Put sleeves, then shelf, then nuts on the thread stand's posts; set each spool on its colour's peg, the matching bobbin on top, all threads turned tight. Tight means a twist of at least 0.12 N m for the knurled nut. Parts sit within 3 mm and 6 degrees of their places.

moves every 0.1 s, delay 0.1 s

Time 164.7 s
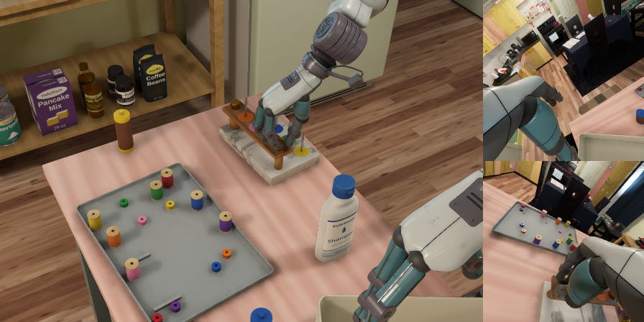C543 R526721506501600498404500473010t527543652i533572654m507575655e596621612 L551636348500600500588500547119t522514652i530370654m506370654e660629300

R499501500t500499500i500501500m500501500
Rt499495500i500506500m500506500
Rt497490501i500511501m501510500
Rt495488501i500512501
Rt496494501i500506501m501503500
Rt498499500
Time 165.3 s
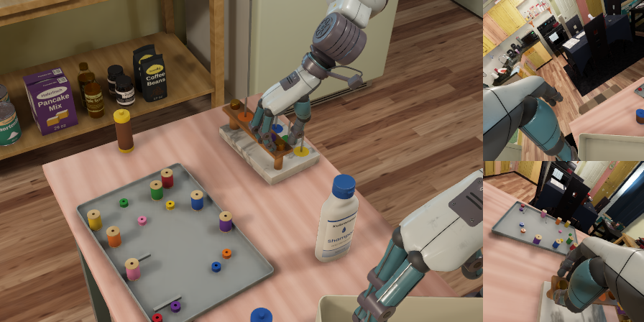C543 R526721506501600498404500473031t523532653i534584654m508585655e596622612 L550636348500600500588500547119t522514652i530370654m506370654e660629300

Rt499501500m501499500
R500497500
R500494500
R500491500501499500500
R499489500502498500500
R499491500
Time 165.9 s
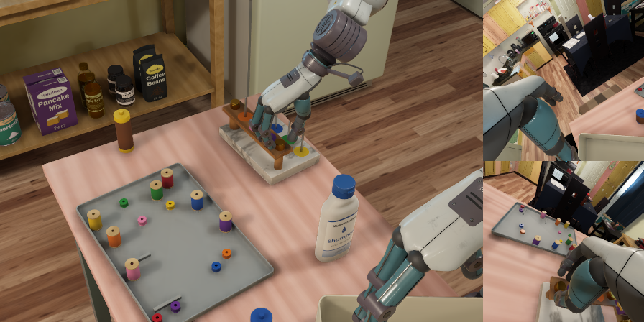C543 R526719506501600499404500472031t522532653i534584655m509584655e597621612 L551636348500600500588500547119t522514652i530370654m506370654e660629300

R500496500501499499500
R500500500
R500501500500500500500
hold
R500500500
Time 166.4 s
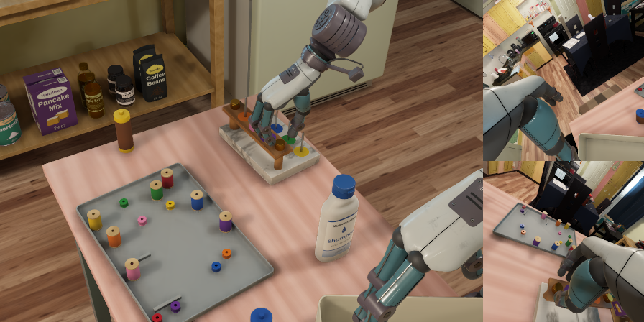C543 R525717506501600501404501471031t522532653i534584655m509584655e597620612 L551636348500600500588500547119t522514652i530370654m506370654e660629300

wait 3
Rt499494501i499508502m499494496
Rt499480503i496523503m498479481
Rt500469502i494532501m498472460
Rt501462497i492532497m500479448
Ri493523495m501491465
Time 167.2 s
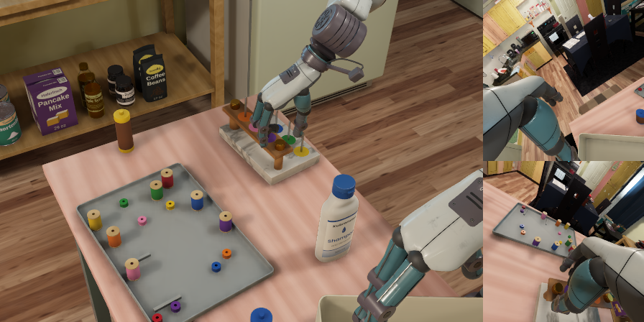C543 R525717506501600500404501471057t521507656i529612657m507557623e597620612 L551636348500600500588500547119t522514652i530370654m506370654e660629300

Rt500485496i494513496m501500481
Rm501501493
hold
hold
hold
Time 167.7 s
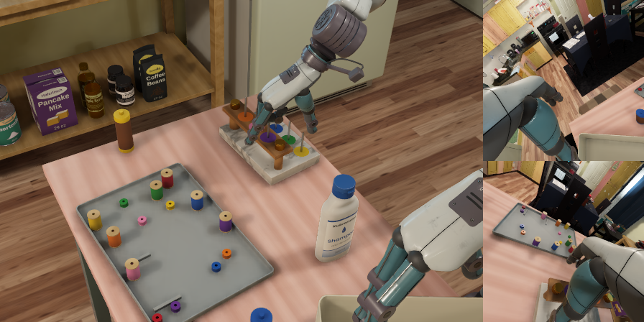C543 R525717506501600500404501471085t521486651i522630653m509554593e597620612 L551636348500600500588500547119t522514652i530370654m506370654e660629300

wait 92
R498493499t500509502i500491502
R494488496t500512502i500487502
R480492488t500514501i500486501
R465501480t500512500i500489500
R455507475t500511500i500490500
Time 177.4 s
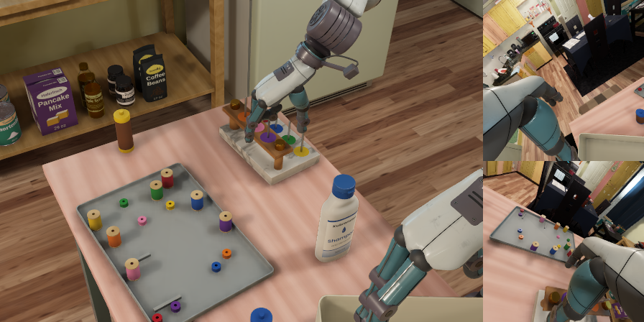C543 R520713503501600500404501471064t521500653i522615654m509554593e595623612 L551636348500600500588500547119t522514652i530370654m506370654e660629300

R452507473t500510500i500490500
R452507472t500511500i500489500
R454506472t500511500i500489500
R454506473t500510500i500489500e469543467
R454506473t500510500i500489500e470536466
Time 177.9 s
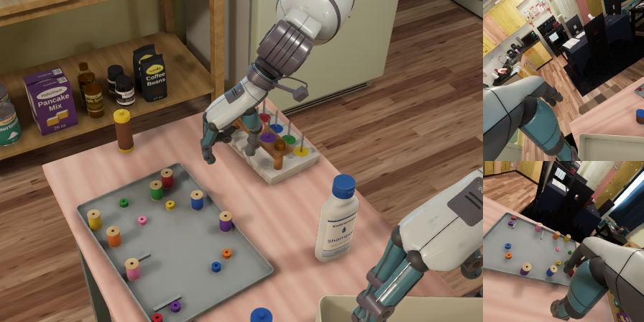C543 R494717487502600500405502470037t521518653i522596655m509554593e575655596 L551636348500600500588500547119t522514652i530370654m506370654e660629300

R453507473t500509500i500495500
R453509473500499501500t500508500i500495500
R452507473t500502500
R453506473t500503500i500497500
R454507473t501505499i501494499m500500499
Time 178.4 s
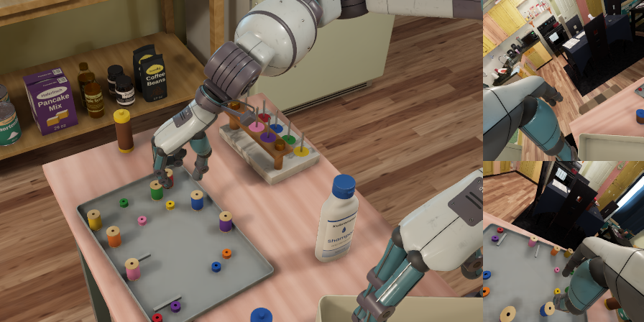C543 R469721472502600500405502469024t521527653i522588655m509554593e561671575 L550636348500600500588500547119t522514652i530370654m506370654e660629300

R453507473t500501500i500499500m499500500e476513456
R453507473t500502500i500498500
R453507474t500499501i500502501
R457513476500499502500t500499500
R462517479t500499500m501500500
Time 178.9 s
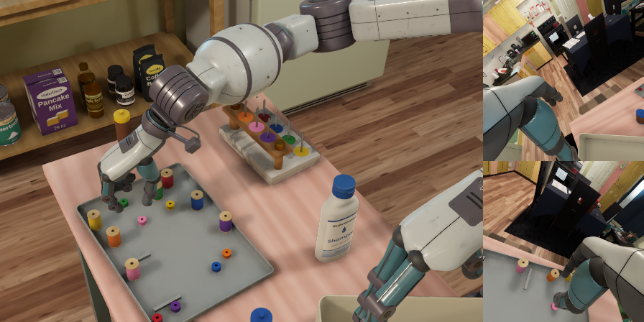C543 R446725457502600500405502468021t521529653i523587655m508554593e549677550 L551637348500600500588500547119t522514652i530370654m506370654e660629300

R476518487
R490517495
R498510501
hold
hold
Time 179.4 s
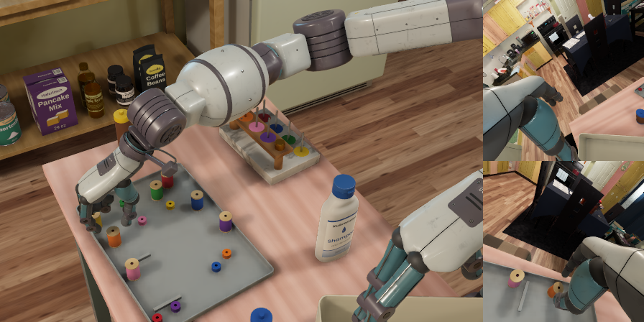C543 R439732454500600500405500468021t521529653i523587655m509554593e547680543 L551636348500600500588500547119t522514652i530370654m506370654e660629300

hold
R500505500
R500509500501500500500
R500514500
R500514500
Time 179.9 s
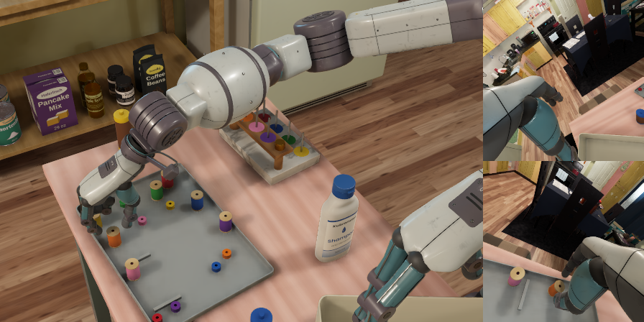C543 R440734454500600501405501468021t521529653i523587655m509554593e547680543 L551637348500600500588500547119t522514652i530370654m506370654e660629300

R500512500
R500507500e500499500
R500503500e499498501
hold
hold
